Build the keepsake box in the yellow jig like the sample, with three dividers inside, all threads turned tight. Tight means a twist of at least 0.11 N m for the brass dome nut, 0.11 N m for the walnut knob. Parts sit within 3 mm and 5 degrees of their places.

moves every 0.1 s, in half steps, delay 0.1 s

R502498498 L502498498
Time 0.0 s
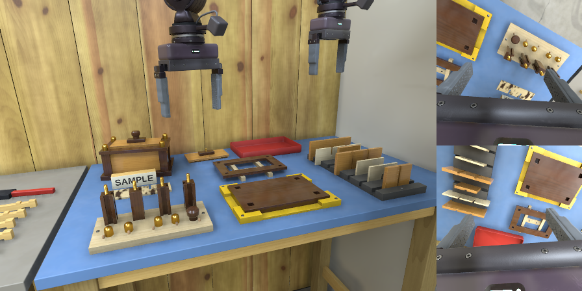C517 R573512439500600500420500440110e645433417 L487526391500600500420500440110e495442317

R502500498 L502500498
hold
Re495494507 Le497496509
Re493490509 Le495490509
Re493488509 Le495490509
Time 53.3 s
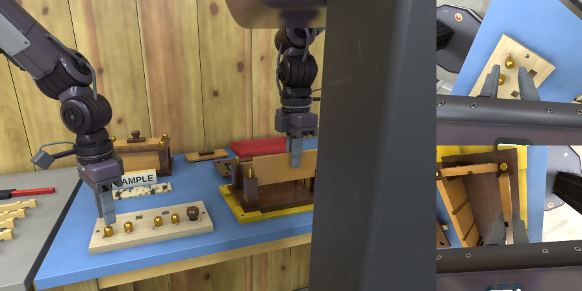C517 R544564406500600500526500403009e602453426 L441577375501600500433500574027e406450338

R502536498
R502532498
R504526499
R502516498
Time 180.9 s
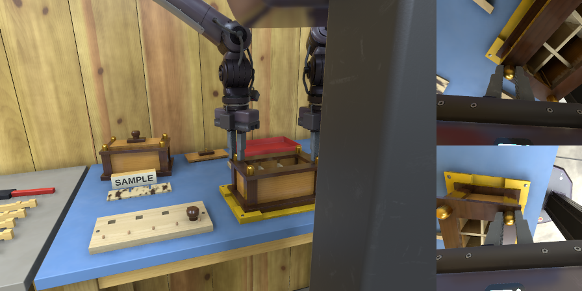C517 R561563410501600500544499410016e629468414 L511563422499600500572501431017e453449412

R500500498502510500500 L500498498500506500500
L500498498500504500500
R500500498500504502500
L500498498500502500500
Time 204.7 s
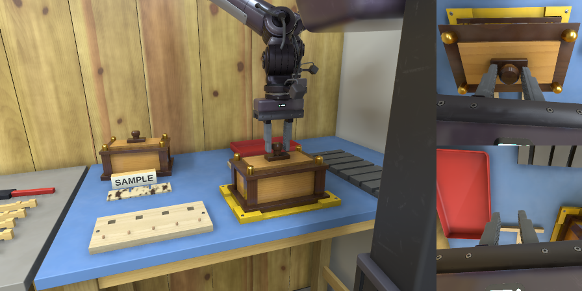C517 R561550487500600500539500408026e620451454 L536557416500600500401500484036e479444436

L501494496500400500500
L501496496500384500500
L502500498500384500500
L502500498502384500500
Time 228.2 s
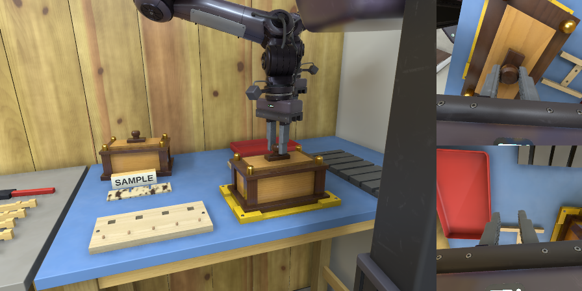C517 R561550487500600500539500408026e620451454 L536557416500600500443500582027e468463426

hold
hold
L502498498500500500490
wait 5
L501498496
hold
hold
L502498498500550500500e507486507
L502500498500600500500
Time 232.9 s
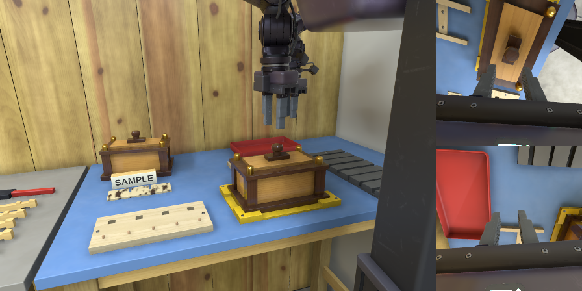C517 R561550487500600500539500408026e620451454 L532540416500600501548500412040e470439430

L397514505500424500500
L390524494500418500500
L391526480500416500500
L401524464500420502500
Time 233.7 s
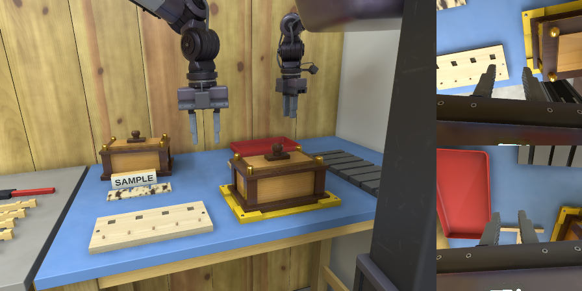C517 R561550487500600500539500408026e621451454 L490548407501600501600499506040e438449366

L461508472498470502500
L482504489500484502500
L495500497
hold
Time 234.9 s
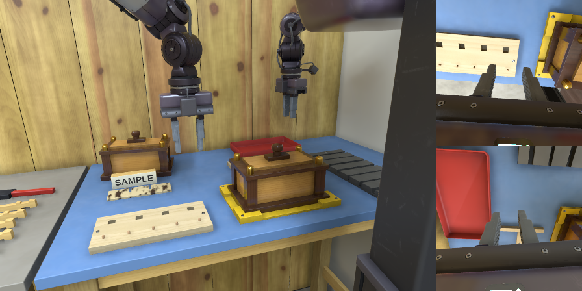C517 R561550487500600500539500408026e620451454 L483550402500600500597500526040e441449348

hold
hold
hold
hold
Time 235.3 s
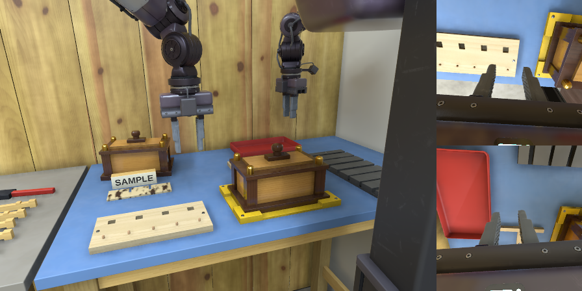C517 R561550487500600500539500408026e620451454 L483550402500600500597500526040e441449348

hold
hold
hold
hold
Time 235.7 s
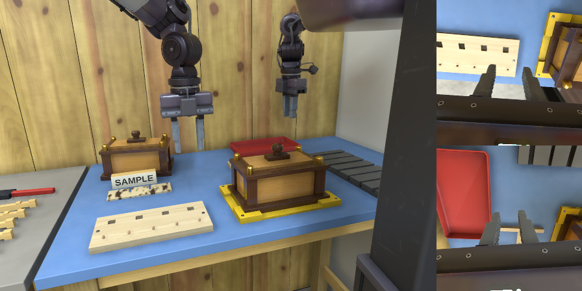C517 R561550487500600500539500408026e620451454 L483550402500600500597500526040e441449348

done
